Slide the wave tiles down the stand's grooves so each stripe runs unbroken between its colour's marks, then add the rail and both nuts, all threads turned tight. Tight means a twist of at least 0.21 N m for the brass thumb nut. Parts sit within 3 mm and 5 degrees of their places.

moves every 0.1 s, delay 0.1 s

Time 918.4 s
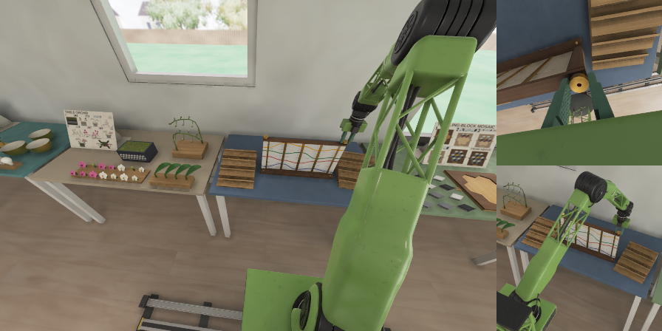C544 R640647446500600500599500487034e603512364

hold
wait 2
R500500500500483500500
R500500500500466500500
R500500500500459500500
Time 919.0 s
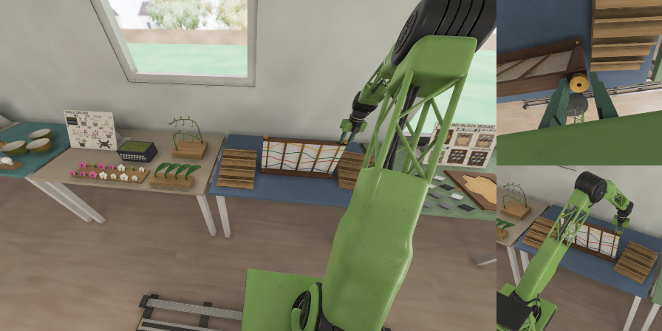C544 R640647446500600500600500505036e603512364

R500500500500458500500
R500500500500458500500
R500500500500459500500
R500500500500459500500
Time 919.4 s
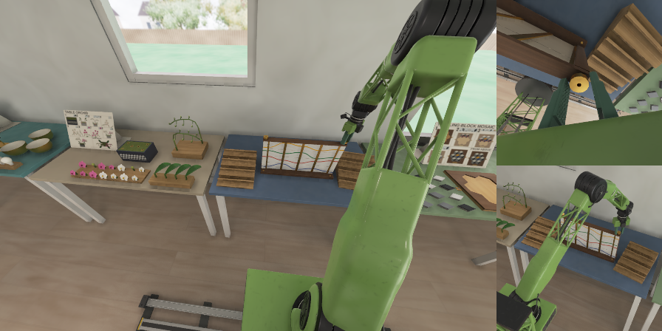C544 R640647446500600500578500562036e603512364

R500500500500459500500
R500500500500458500500
R500500500500458500500
R500500500500459500500
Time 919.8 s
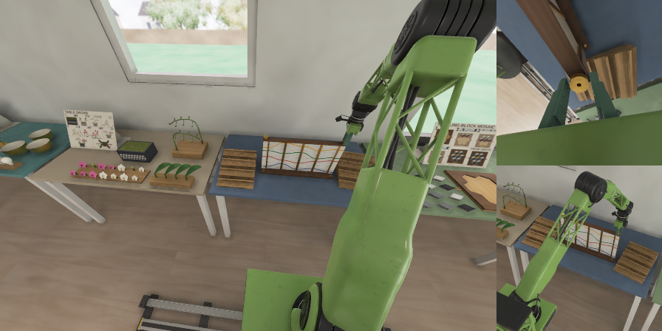C544 R640647446500600500527500596036e603512364

R500500500500459500500
R500500500500459500500
R500500500500458500500
R500500500500458500500
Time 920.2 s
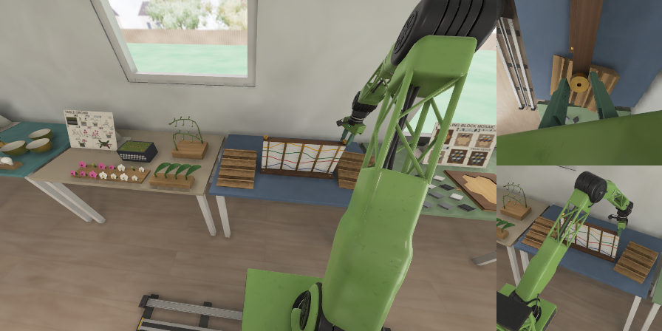C544 R640647446500600500466500594036e603512364

R500500500500459500500
R500500500500459500500
R500500500500459500500
R500500500500459500500
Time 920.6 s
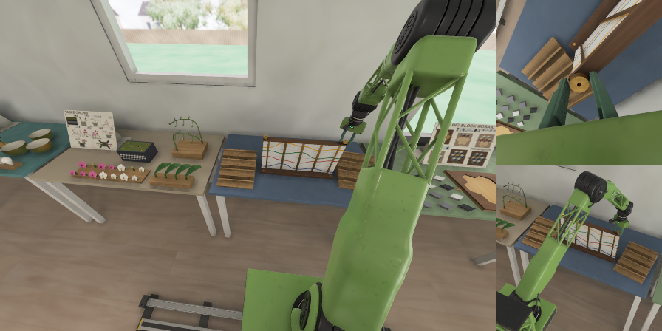C544 R640647446500600500417500556036e603512364

R500500500500458500500
R500500500500458500500
R500500500500459500500
R500500500500459500500
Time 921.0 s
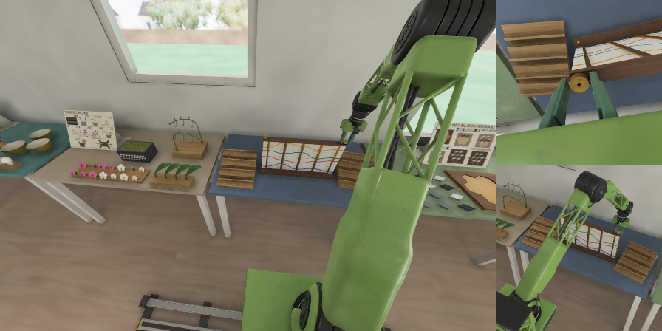C544 R640647446500600500400500497036e603512364

R500500500500458500500
R500500500500458500500
R500500500500459500500
R500500500500459500500
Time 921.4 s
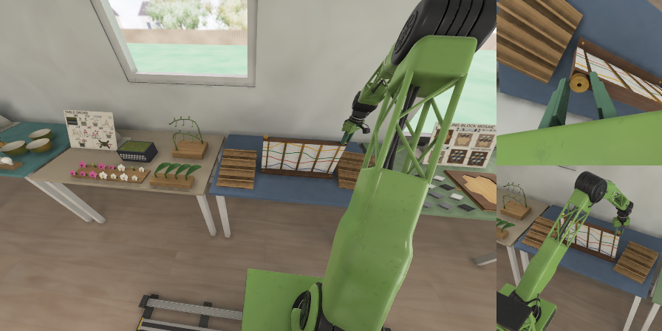C544 R640647446500600500421500439036e603512364

R500500500500459500500
R500500500500459500500
R500500500500458500500
R500500500500458500500
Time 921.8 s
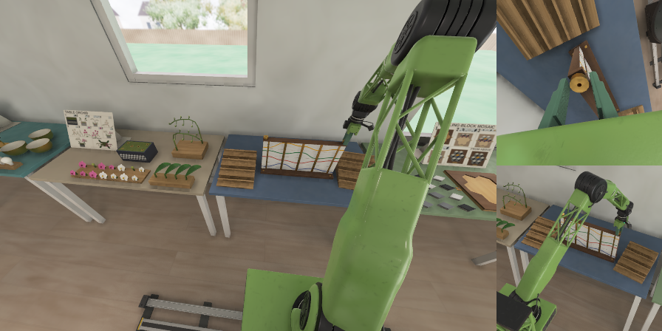C544 R640647446500600500471500404036e603512364

R500500500500459500500
R500500500500459500500
R500500500500458500500
R500500500500458500500
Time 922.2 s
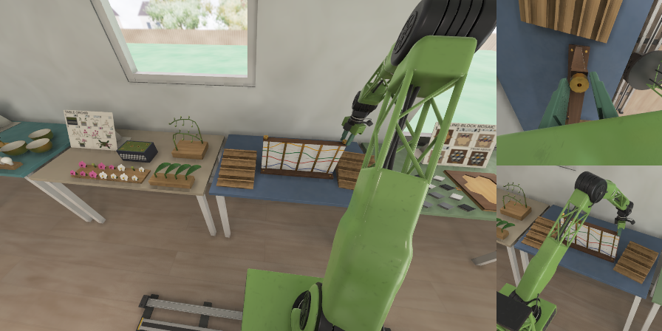C544 R640647446500600500532500405036e603513364

R500500500500461500500
R500500500500469500500
R500500500500479500484
R500500500500489500500
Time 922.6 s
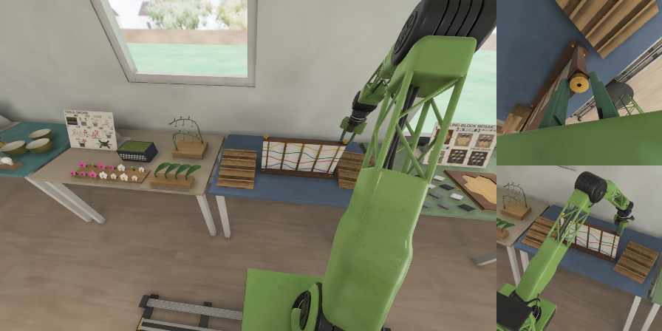C544 R640647446500600500575500434036e603513364

R500500500500498500500
R500500500500516500500
R500500500500533500500
R500500500500541500500
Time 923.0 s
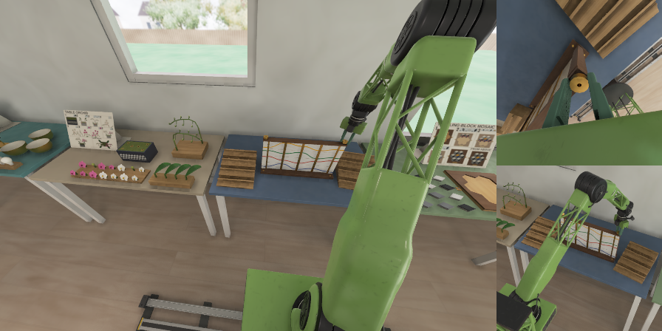C544 R640647446500600500568500427029e603513364

R500500500500542500500
R500500500500541500500
R500500500500541500500
R500500500500542500500
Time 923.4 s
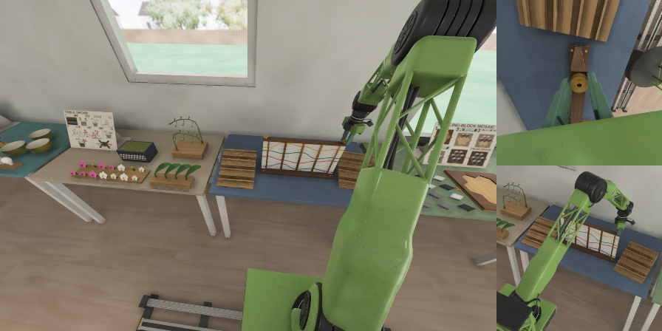C544 R640647446500600500512500401029e603513364

R500500500500542500500
R500500500500541500500
R500500500500541500500
R500500500500542500500
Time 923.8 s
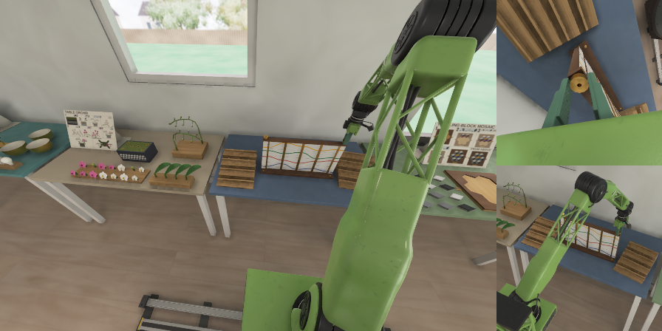C544 R640647446500600500452500412029e603513364

R500500500500542500500
R500500500500541500500
R500500500500541500500
R500500500500542500500
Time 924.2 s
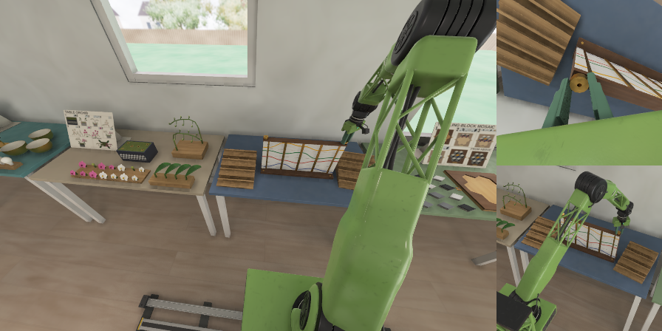C544 R640647446500600500410500457029e603512364

R500500500499542500500
R500500500499541500500
R500500500500541500500
R500500500500542499500
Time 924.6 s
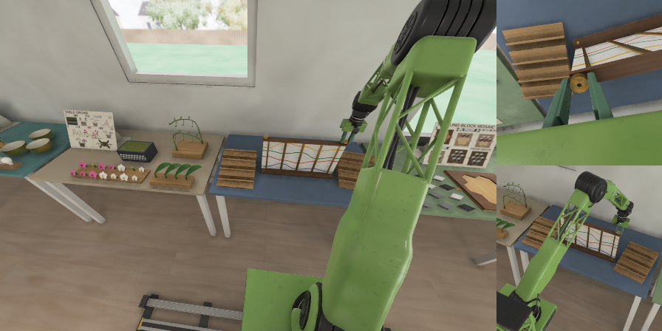C544 R640647446500600500402500518029e603513364

R500500500500542499500
R500500500500541500500
R501500500500541500500
R501500500500542500500
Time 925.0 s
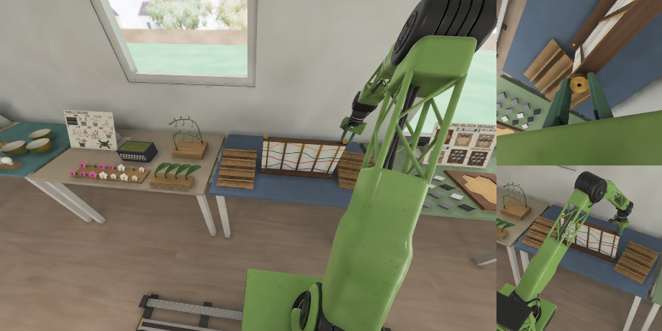C544 R640647446500600500431500572029e603512364

R500500500500542500500
R500500500500541500500
R500500500500541500500
R501500500500542500500
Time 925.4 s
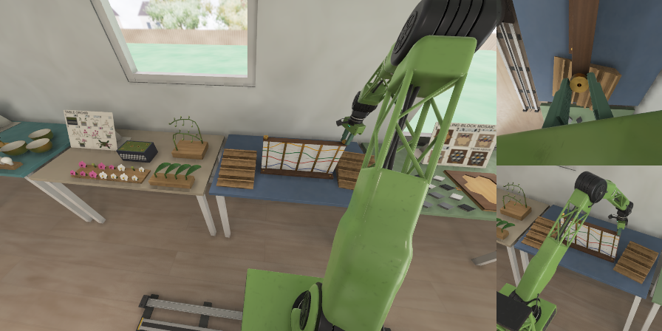C544 R640647446500600500486500599029e603512364

R501500500500542500500
R501500500500541500500
R500500500500541500500
R500500500500542500500
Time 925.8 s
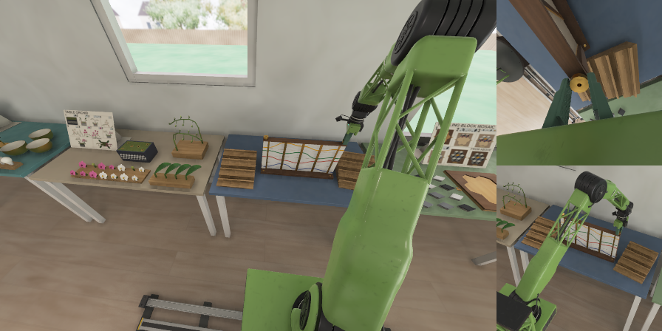C544 R640648446500600500546500589029e603512364

R501500500500542500500
R501500500500541500500
R501500500500541500500
R500500500500542500500
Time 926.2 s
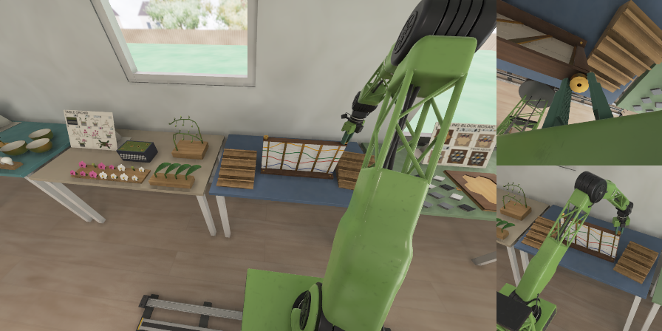C544 R640648446500600500589500545029e603512364

R500500500500540500500
R500500500500531500500
R500500499500521500510
R500500499500512500507
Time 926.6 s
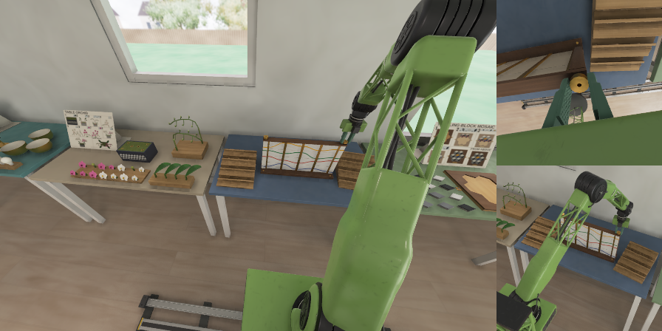C544 R640648446500600500600500495029e603512364

R500500500
hold
hold
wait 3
R500500500500483500500
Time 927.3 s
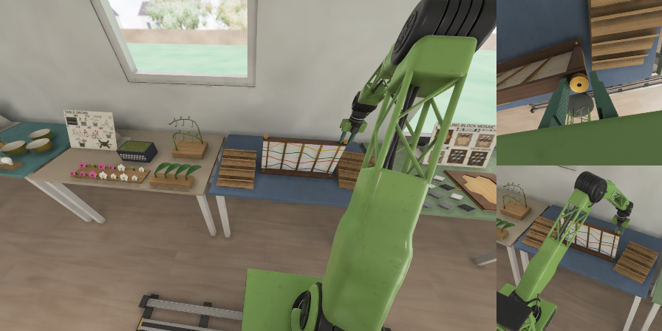C544 R640648446500600500599500488036e603512364

R500500500500466500500
R500500500500459500500
R500500500500458500500
R500500500500459500500
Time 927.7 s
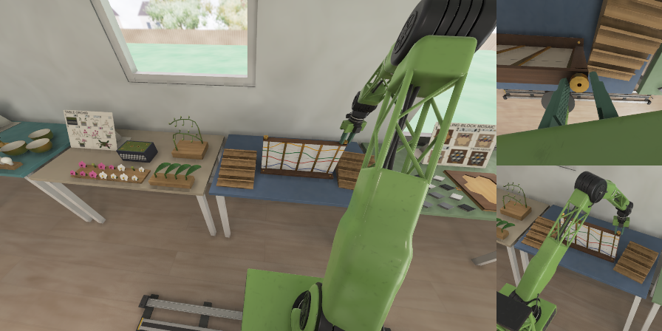C544 R640648446500600500596500528036e603512364

R500500500500459500500
R500500500500458500500
R500500500500458500500
R500500500500459500500
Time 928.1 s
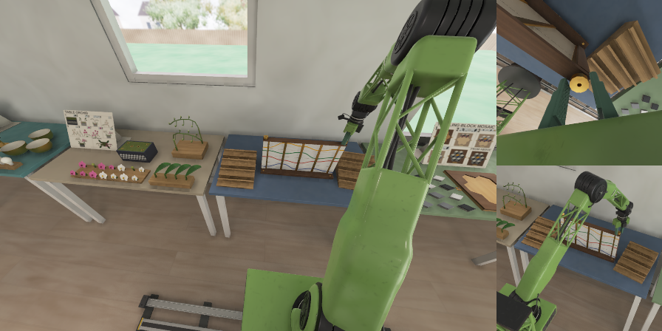C544 R640648446500600500562500579036e603512364

R500500500500459500500
R500500500500459500500
R500500500500459500500
R500500500500458500500
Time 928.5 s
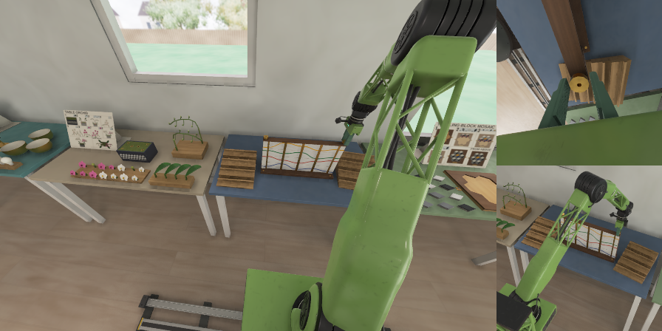C544 R640648446500600500504500600036e603512364

R500500500500458500500
R500500500500459500500
R500500500500459500500
R500500500500458500500
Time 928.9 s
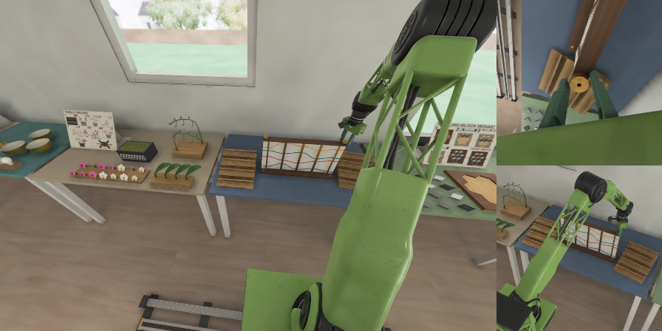C544 R640648446500600500445500583036e603512364

R500500500500458500500
R500500500500459500500
R500500500500459500500
R500500500500459500500
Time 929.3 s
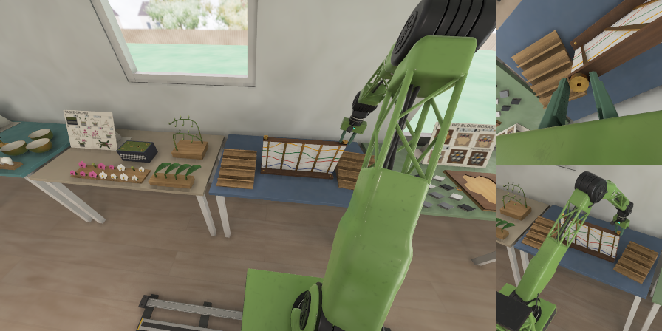C544 R640648446500600500406500535036e603513364

R500500500500459500500
R500500500500458500500
R500500500500458500500
R500500500500459500500
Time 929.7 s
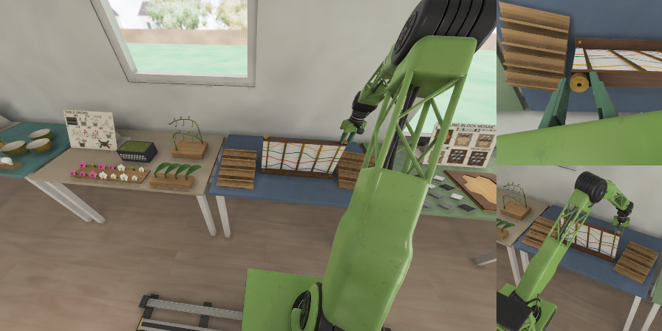C544 R640648446500600500403500474036e603513364

R500500500500459500500
R500500500500458500500
R500501500500458500500
R500501500500459500500
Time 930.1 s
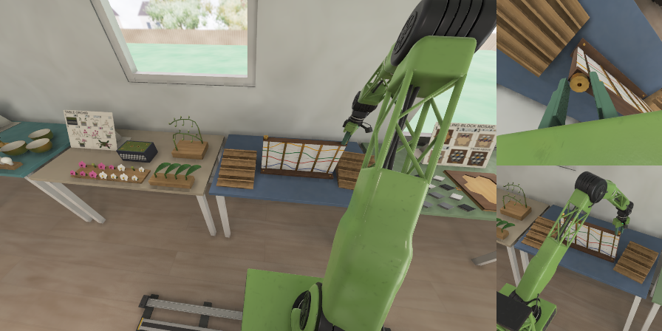C544 R640648446500600500437500422036e603513364

R500500500500459500500
R500499500500459500500
R500500500501459500500
R500500500501458500500
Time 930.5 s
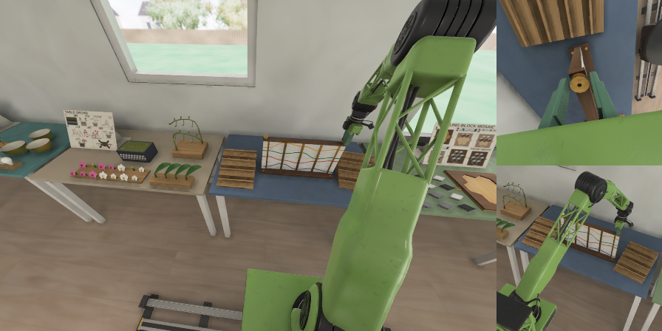C544 R640648446500600500494500400036e603513364

R500500499500458500500
R500500500500459500500
R500500500500461500500
R500500500500469500500
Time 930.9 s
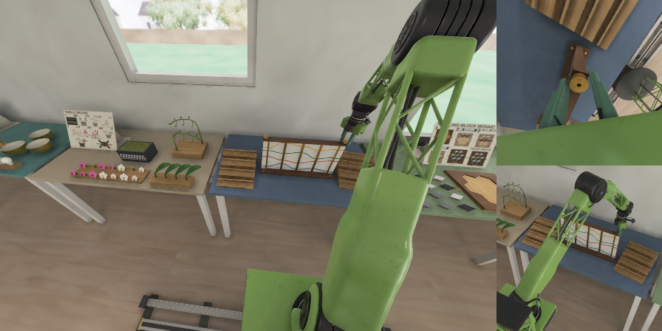C544 R640648446500600500553500415036e603513364

R500500500500478500484
R500500500500488500500
R500500500500499500500
R500500500500517500500
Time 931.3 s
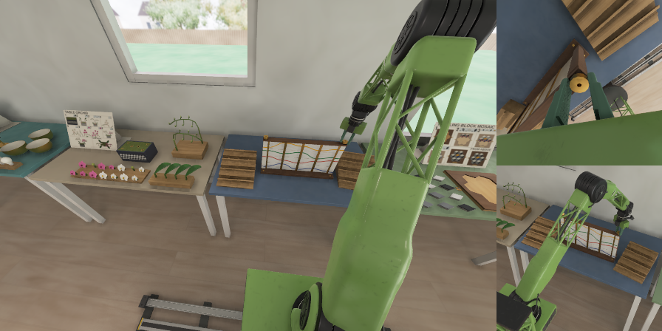C544 R640648446500600500579500439029e603513364

R500500500500533500500
R500500500500540500500
R500500500500542500500
R500500500500542500500
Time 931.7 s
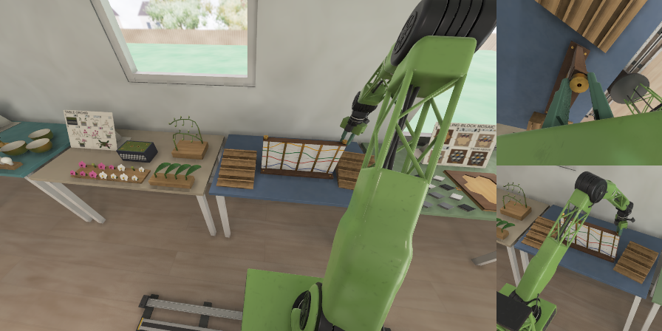C544 R640648446500600500549500413029e603513364

R500500500500541500500
R500500500500541500500
R500500500500542500500
R500500500500542500500
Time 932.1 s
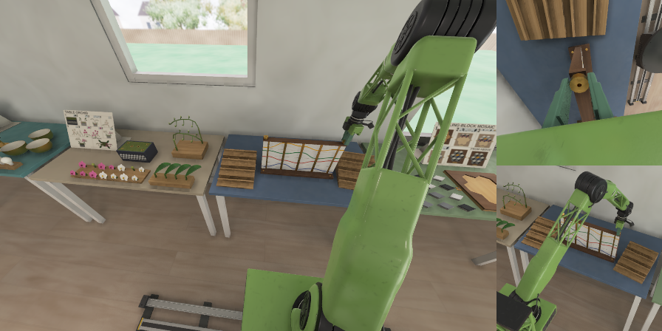C544 R640648446500600500489500401029e603513364

R500500500500541500500
R500500500500541500500
R500500500500542500500
R500500500500542500500
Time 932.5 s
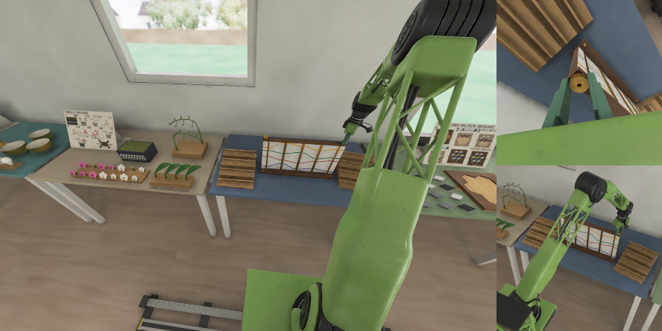C544 R640648446500600500433500426029e603513364

R500500500500541500500
R500500500500541500500
R500500500500542500500
R500500500500542500500
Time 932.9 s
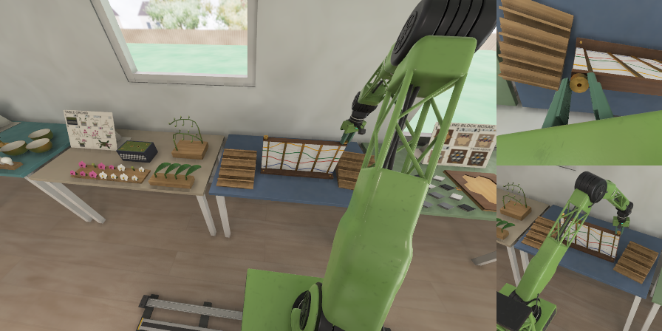C544 R640648446500600500402500479029e603513364

R500500500500541500500
R500500500500541500500
R500500500500542500500
R500500500500542500500
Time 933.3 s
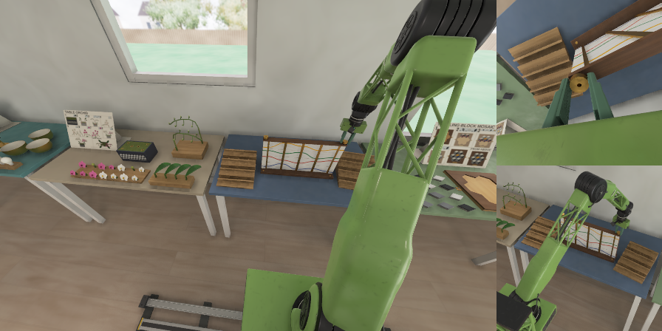C544 R640648446500600500408500540029e603513364

R500500500500541500500
R500500500500541500500
R500500500500542500500
R500500500500542500500
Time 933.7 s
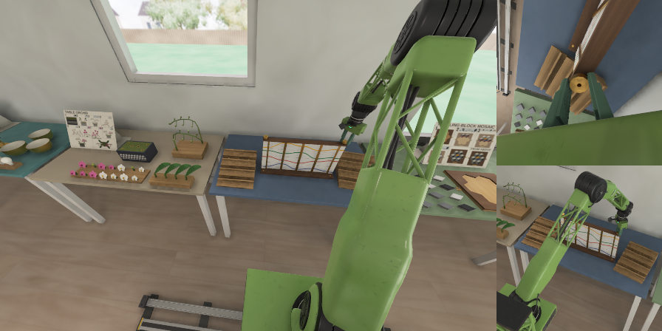C544 R640648446500600500449500586029e603513364

R500500500500541500500
R500500500500541500500
R500500500500542500500
R500500500500542500500
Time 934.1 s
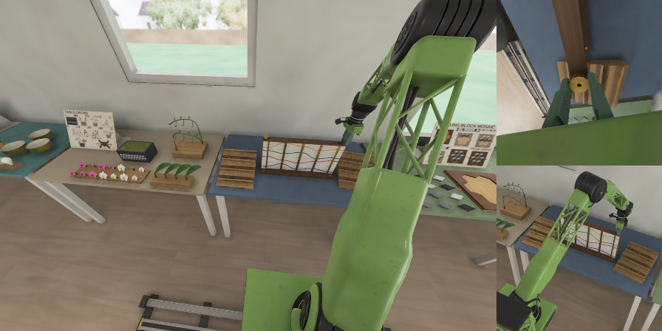C544 R640648446500600500509500600029e603513364

R500500500500541500500
R500500500500541500500
R500500500500542500500
R500500500500542500500
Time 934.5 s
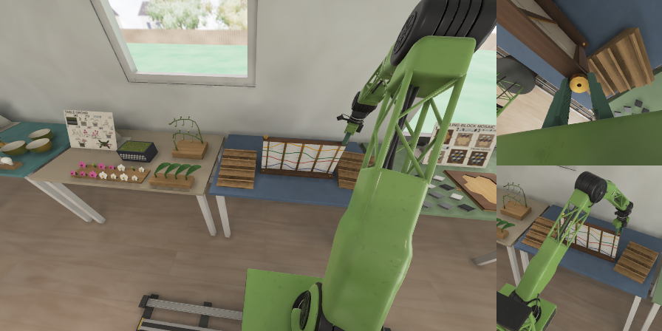C544 R640648446500600500566500575029e603513364

R500500500500541500500
R500500500500541500500
R500500500500540500500
R500500500500532500500
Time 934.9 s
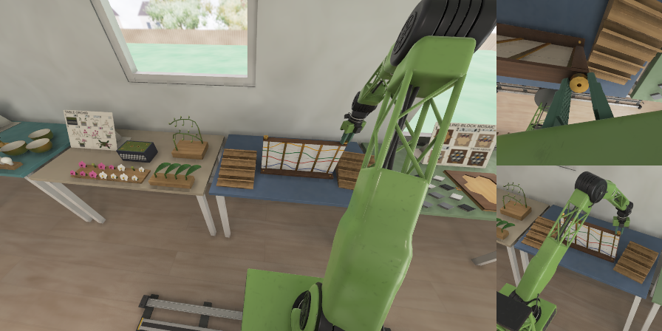C544 R640648446500600500597500523029e603513364

R500500500500521500510
R500500500500511500507
R500500500500504500500
R500500500500501500500
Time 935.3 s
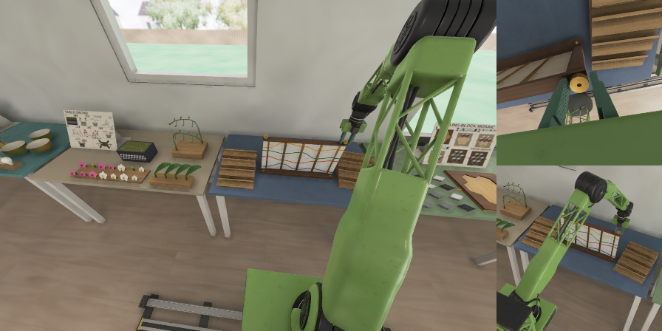C544 R640648446500600500599500488039e603513364

hold
hold
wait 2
R500500500500483500500
R500500500500466500500
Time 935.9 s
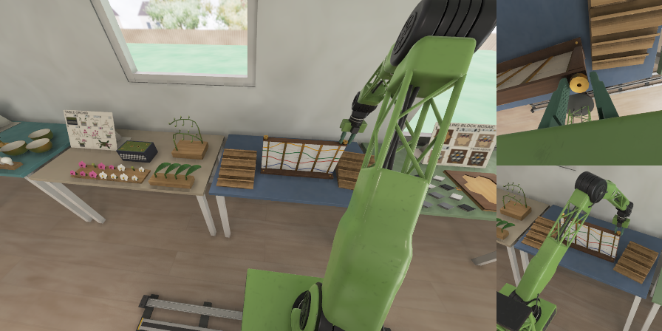C544 R640648446500600500600500490036e603513364

R500500500500459500500
R500500500500459500500
R500500500500459500500
R500500500500459500500
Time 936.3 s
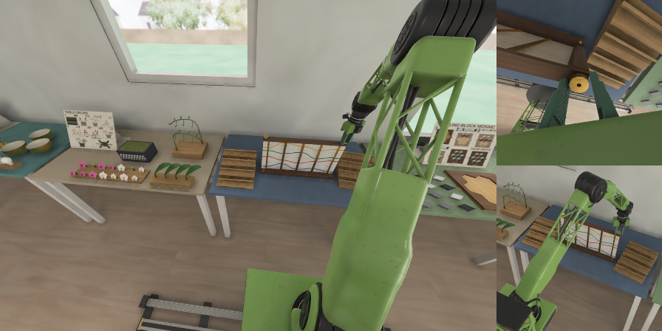C544 R640648446500600500587500549036e603513364

R500500500500459500500
R500500500500459500500
R500500500500459501500
R500500500500459501500
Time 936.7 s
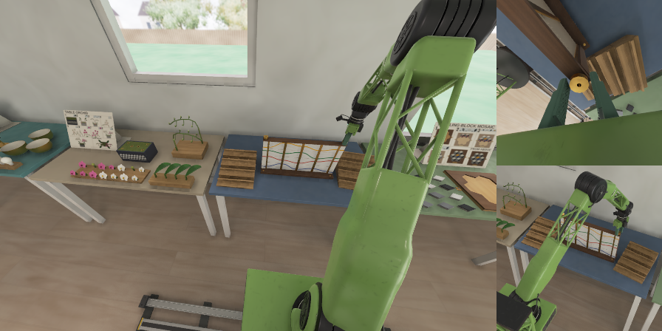C544 R640648446500600500543500590036e603513364

R500500500500459500500
R500500500500459500500
R500500500500459500500
R500500500500459500500
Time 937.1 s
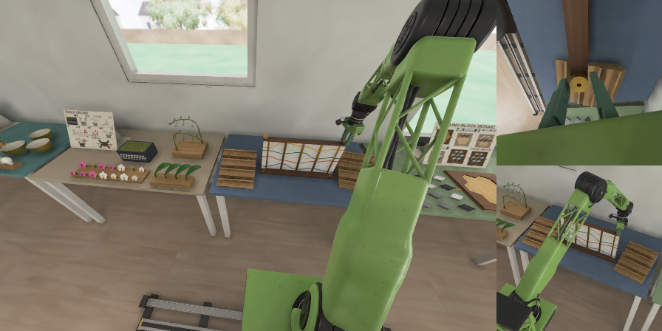C544 R640648446500600500483500598036e603513364

R500500500500459500500
R500500500500459500500
R500500500500459500500
R500500500500459500500
